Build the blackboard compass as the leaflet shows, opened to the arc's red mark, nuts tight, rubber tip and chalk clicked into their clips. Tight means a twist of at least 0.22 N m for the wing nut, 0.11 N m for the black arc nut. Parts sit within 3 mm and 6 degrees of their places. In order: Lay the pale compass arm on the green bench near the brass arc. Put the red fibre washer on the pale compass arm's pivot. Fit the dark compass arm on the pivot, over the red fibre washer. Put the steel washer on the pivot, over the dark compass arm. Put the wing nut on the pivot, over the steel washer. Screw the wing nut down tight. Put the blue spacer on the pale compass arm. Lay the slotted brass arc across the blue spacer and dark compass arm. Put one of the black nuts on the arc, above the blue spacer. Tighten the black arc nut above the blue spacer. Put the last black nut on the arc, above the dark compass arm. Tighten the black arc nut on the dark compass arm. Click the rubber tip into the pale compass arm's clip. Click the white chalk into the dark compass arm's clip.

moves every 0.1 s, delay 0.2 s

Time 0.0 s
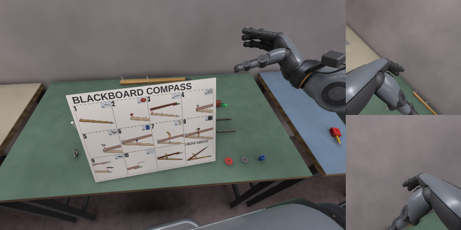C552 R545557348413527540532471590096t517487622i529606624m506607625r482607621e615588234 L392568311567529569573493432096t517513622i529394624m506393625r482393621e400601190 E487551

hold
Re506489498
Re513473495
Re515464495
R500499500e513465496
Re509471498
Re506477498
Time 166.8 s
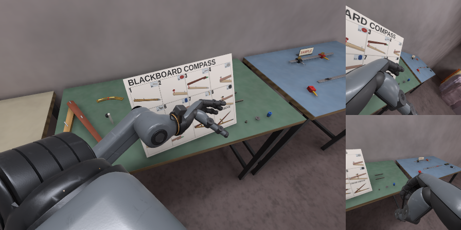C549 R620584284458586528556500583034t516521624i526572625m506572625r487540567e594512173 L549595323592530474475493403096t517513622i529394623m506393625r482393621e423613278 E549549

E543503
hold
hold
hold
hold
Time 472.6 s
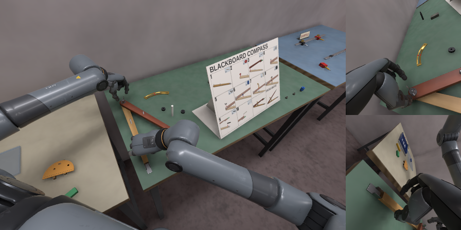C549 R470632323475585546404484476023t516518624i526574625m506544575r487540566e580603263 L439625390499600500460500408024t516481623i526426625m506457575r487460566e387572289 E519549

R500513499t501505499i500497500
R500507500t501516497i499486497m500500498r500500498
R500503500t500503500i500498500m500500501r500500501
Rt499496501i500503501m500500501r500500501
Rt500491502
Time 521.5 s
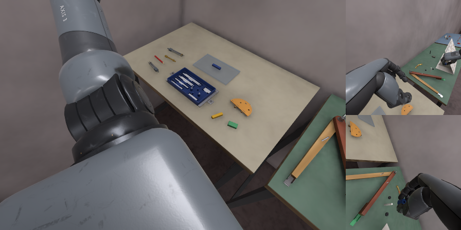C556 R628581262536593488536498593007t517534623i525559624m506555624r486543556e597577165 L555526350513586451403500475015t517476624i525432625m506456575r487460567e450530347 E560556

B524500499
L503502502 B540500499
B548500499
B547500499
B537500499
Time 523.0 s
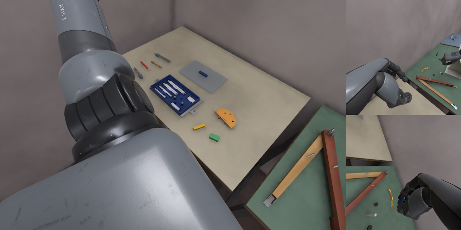C556 R627582261536593488536498593007t516534623i525559624m506555624r486543556e596577164 L555526350513586451403500475015t517476624i525432625m506456575r487460567e449529346 E560556

hold
E494499
E474497
E444494
E410490
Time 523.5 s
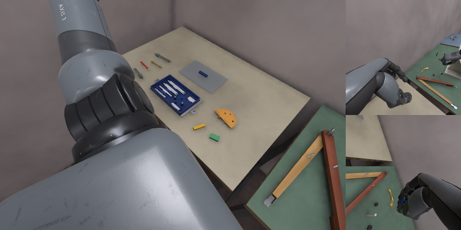C556 R627581263536593489535498594007t516534623i525559624m506555624r486543556e597577166 L553526351513586452404500473015t517476624i525432625m506456575r487460567e448529346 E559556

E381487
E361485
E350483
E350483
E361485
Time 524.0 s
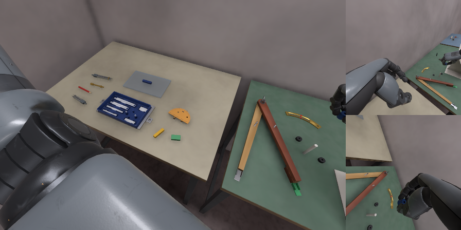C553 R599582317537593506489498599007t516534623i525559624m506555624r486543556e616578217 L494527362534586463426500433015t517476624i525432625m506456575r487460567e402530310 E533553

E383487
E413491
E448494
hold
hold
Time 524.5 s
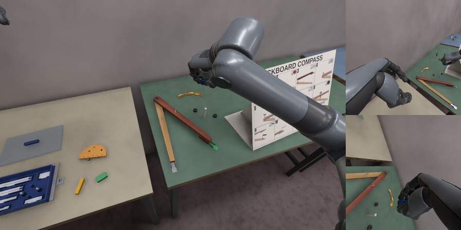C549 R514584361523593530425498566007t516534623i525559624m506555624r486543556e595580299 L406529324550586495490500400015t517476624i525432625m506456575r487460567e373531223 E490548

hold
hold
hold
hold
R496504500
R492510500500499500500
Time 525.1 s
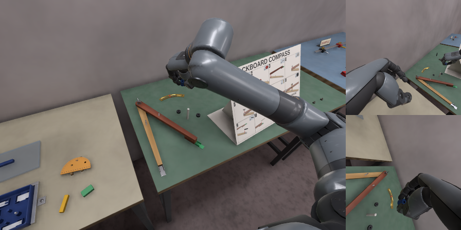C548 R507584362522593531421498562007t516534623i525559624m506555624r486543556e591580304 L401529318550586498496500400015t517476624i525432625m506456575r487460567e374532216 E487548

R485517500500498500500
R479524500500497500500
R473532500500496500500
R468538500500495500500
R466540500500495500500
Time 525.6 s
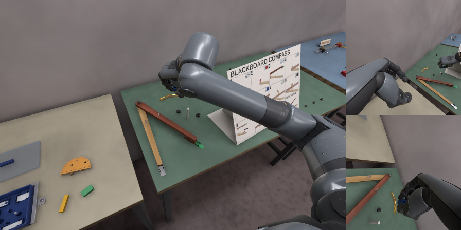C548 R499593362520593532419498559007t516534623i525559624m506555624r486543556e587583304 L401529318550587498496500400015t517476624i525432625m506456575r487460567e374532216 E487548

R465540500500495500500t502510497i500494498m500495498
R465540500500495500500t502511497
R466539500500495500500t502512497i500493498
R471534500501495501500
R477528500501496501500m500495497
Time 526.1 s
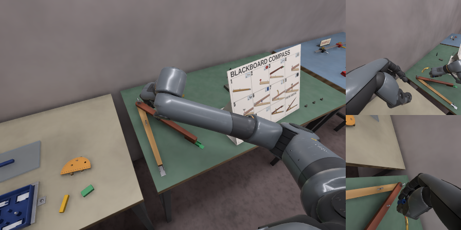C548 R479616362518593533414499551006t517534623i525559624m506555624r486543556e573593306 L401529318550587498496500400015t517476624i525432625m506456575r487460567e374531216 E487548

R484520500500497501500t501511496
R489512500t500509497i500494498m500496498
R495506500t500508498m500497499
Rt500507498i500495498
hold
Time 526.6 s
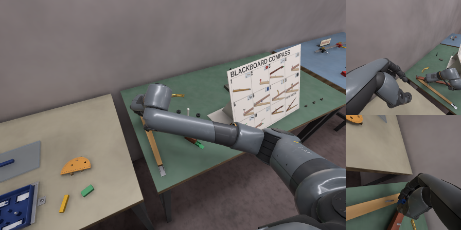C548 R471626362516593534412498547006t517534623i525559625m506555624r486543556e568596305 L401529318550587498496500400015t517476624i525432625m506456575r487460567e374532216 E487548

hold
hold
R499499498497500501500
R498499496494500502500
R498500495492500503500
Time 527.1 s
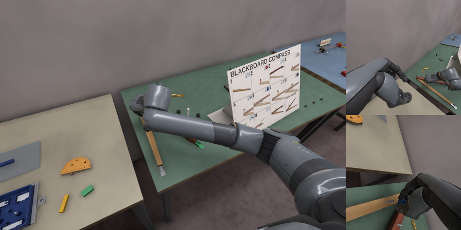C548 R471626362515593532412498547007t516533624i525559624m506555624r486543556e568596305 L401529318550586498496500400015t517476624i525432625m506456575r487460567e374532216 E487548

R499502496492500503500
R500503498495500502500
R500503499
hold
hold
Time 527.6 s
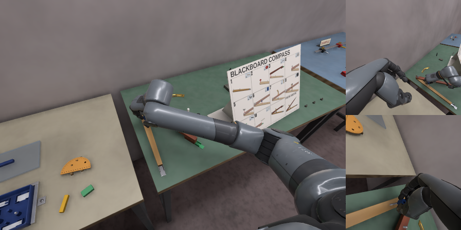C548 R470627360511597523412499547007t516533624i525559624m506555624r486543556e568596305 L401529318550586498496500400015t517476624i525432625m506456575r487460567e374532216 E487548

hold
R500502500
R500503500
R500505500
R500505499
R500505499
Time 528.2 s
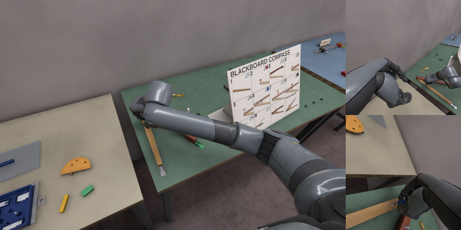C548 R470628360511597523412499547007t516533624i525559624m506555624r486543556e567597305 L401529318550586498496500400015t517476624i525432625m506456575r487460567e374532216 E487548

R500504500
hold
hold
hold
R500502500
